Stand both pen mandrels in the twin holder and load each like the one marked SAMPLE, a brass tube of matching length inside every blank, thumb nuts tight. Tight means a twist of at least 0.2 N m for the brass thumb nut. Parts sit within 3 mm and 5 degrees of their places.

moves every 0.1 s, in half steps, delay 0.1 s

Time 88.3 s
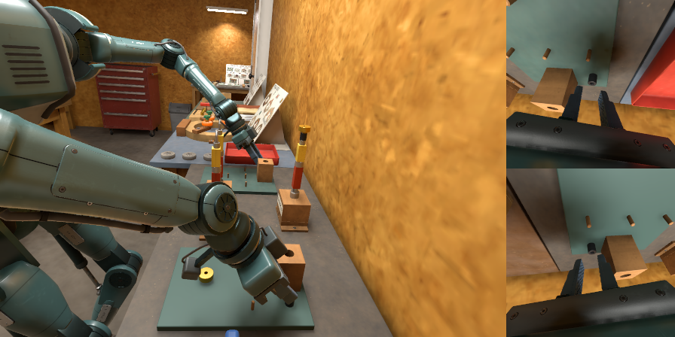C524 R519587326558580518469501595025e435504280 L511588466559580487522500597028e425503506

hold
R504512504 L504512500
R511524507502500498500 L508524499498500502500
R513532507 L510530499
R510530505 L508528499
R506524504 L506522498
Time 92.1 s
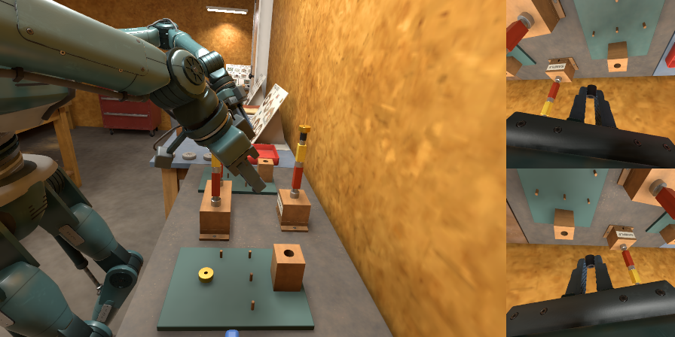C524 R503548354554579529453500588015e432485279 L497549436555580476540500592015e423485506

R454442567500490500500 L461440426498510500500
R452442567500490500500 L461440426500510500500e514458471
R451448569500490500500 L461448426500510500500e516458467
R451458571500490502500 L459458425500510500500e518464463
R456474565500492502500 L463476432500510502500
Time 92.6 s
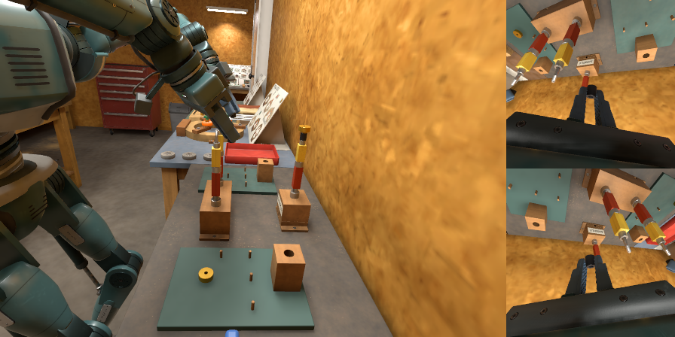C524 R489533372551579533445500583015e435475287 L487534416552580471548501588015e427475498

R465492550502494500500 L472492446
R480500529502496500500 L484500469498504500500
hold
hold
hold
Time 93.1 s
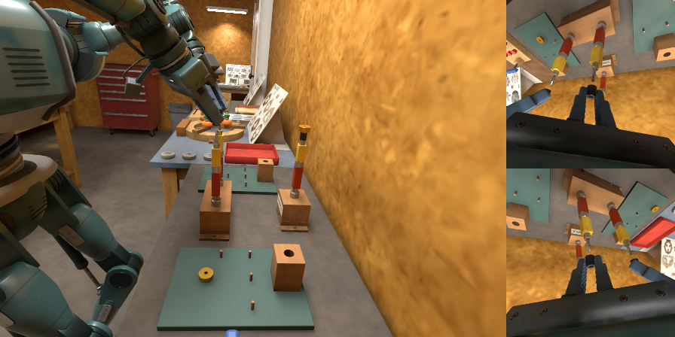C524 R483531382549579536442500581015e437474291 L482532407551580468552501586015e429474494

R502506502 L502506498502500500500
R502510504 L504510498
R502512502 L504512498
R500510500 L500510500
R500512500500500498500 L498512500
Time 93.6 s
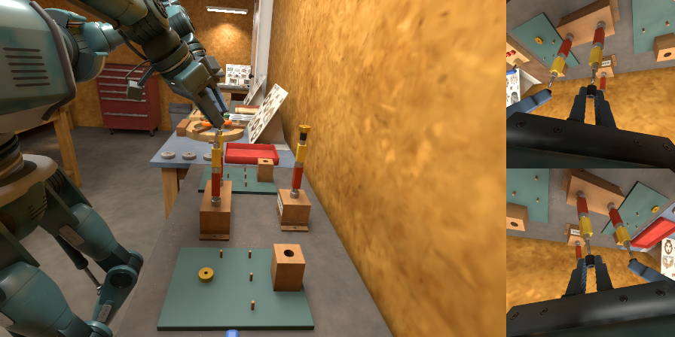C524 R484533382549579536442500581015e438474292 L482534406551580469552501586015e430474493

R500512500 L500512500
R500510500
L500502500
hold
hold
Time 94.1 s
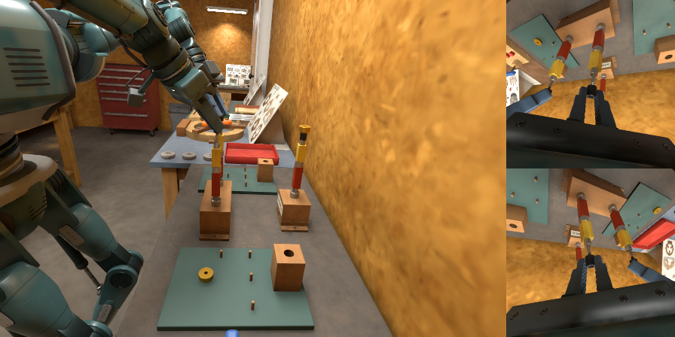C524 R484535382550579536442500581015e438475292 L482536406551580469552501586015e431475493

R498516500 L500518500500498500500
R498532500 L500534500
R500532500 L500532498
R500518500 L500518500
R498508500 L500508500
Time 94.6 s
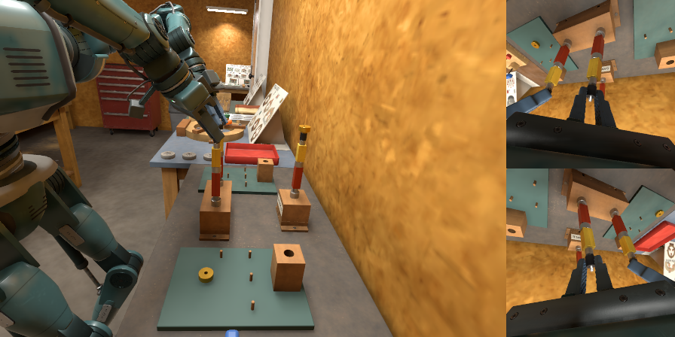C524 R484541382550579536442500581015e440478292 L482541406551580469551501586015e432478492

hold
R500502500498500502500
hold
hold
R500502500500500500510 L500502500500500500510
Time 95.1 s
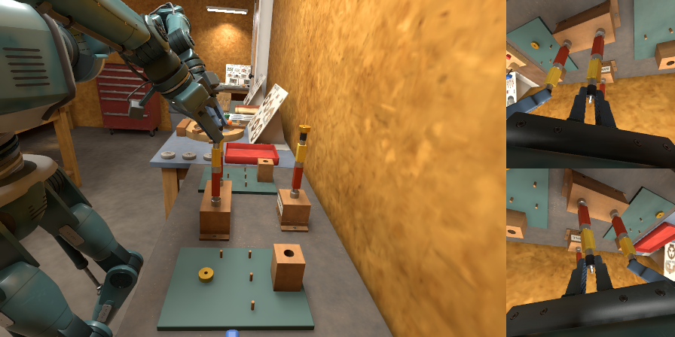C524 R483541382550579535442500581015e440478292 L482542406551580469551501586015e432478492

R500502500500500500508 L500502500500500500509
hold
hold
R498498498500500500503 L496498502500500500503
R487492489 L481490511
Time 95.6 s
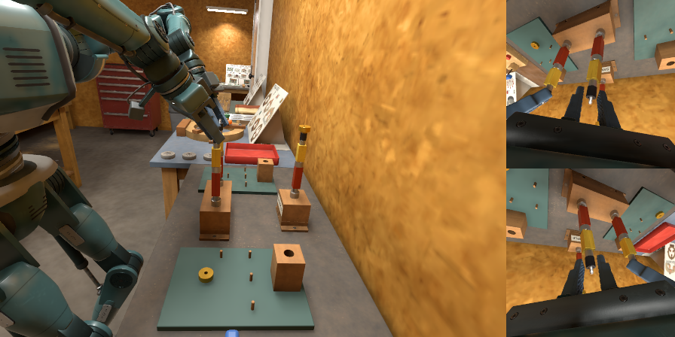C524 R483541382550579535442500581024e440478292 L482542406551580469551501586024e432478493

R472484476500500500507 L464482524500500502506
R461488459496502506500e468486466 L455490547505496508500e462486537
R462500444493506511500 L458506567509492513500e459492541
R482526437489510517500 L473532580511490517500e463508543
R502552436487512521505 L488550583511490521505e470522538
